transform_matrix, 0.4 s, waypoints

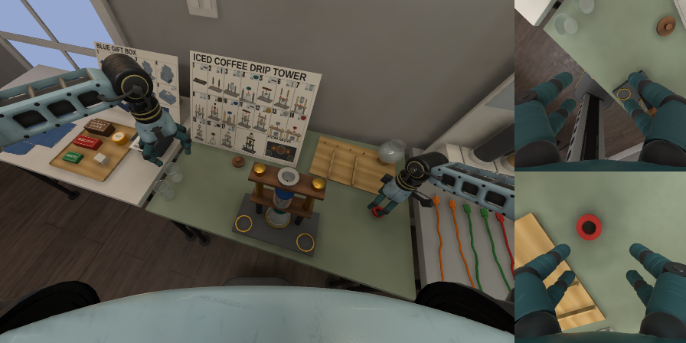R 408 -435 841, -1 1 -100, -72 69 2, 67, tips 18 -42 131, 19 41 131, -19 41 131, -19 -41 131. L 464 238 1052, 0 0 -100, 50 -87 0, 62, tips 19 39 131, 19 -39 131, -19 -39 131, -19 39 131. Base. Head 0 58. Camera 123 -1 1498, 53 0 -85, 0 -100 0
right matrix: -0.693 -0.721 -0.011 0.408 -0.721 0.693 0.012 -0.435 -0.001 0.017 -1.000 0.841; gripper: 0.067; thumb: 0.018 -0.042 0.131; index: 0.019 0.041 0.131; middle: -0.019 0.041 0.131; ring: -0.019 -0.041 0.131
left matrix: 0.865 0.501 -0.002 0.464 0.501 -0.865 0.000 0.238 -0.002 -0.001 -1.000 1.052; gripper: 0.062; thumb: 0.019 0.039 0.131; index: 0.019 -0.039 0.131; middle: -0.019 -0.039 0.131; ring: -0.019 0.039 0.131
base: 0.000 0.000 0.000
head: 0.001 1.012

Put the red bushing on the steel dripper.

right matrix: -0.693 -0.721 -0.002 0.402 -0.721 0.693 0.002 -0.467 0.000 0.003 -1.000 0.792; thumb: 0.019 -0.042 0.131
left matrix: 0.865 0.501 -0.003 0.464 0.501 -0.865 0.001 0.238 -0.002 -0.002 -1.000 1.052; gripper: 0.063; index: 0.019 -0.040 0.131
head: -0.001 1.010
